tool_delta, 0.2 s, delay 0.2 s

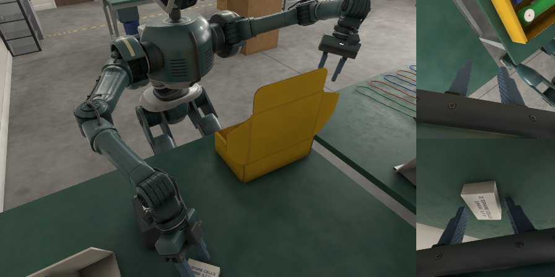R -51 612 290, 36 87 -34, 34 22 91, 59. L 369 439 833, -23 96 -13, -92 -17 34, 40. Base. Camera 1441, -3 64 77, 100 5 0

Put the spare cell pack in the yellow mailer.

R500499506501500500500 L500500500 B500500500
